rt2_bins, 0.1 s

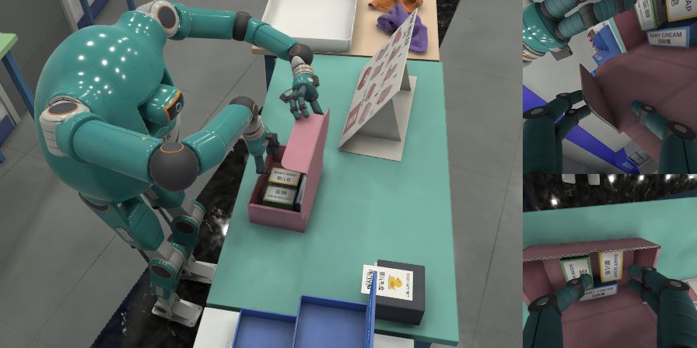R 425 15 116, 17 24 -96, -6 97 24, 50, tips 0 -35 146, 12 33 147, -12 33 147. L 519 96 215, 34 -93 -17, 52 34 -79, 60, tips 0 39 145, 12 -42 147, -12 -34 147. Base. Camera 742 -888 1139, -24 62 -75, 95 29 -6

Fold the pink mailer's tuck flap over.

0 128 110 134 139 133 131 133 128 128 128 128 128 128 128 128 128 127 136 132 125 136 127 132 128 127 128 128 129 127 128 128 128 128 128 128
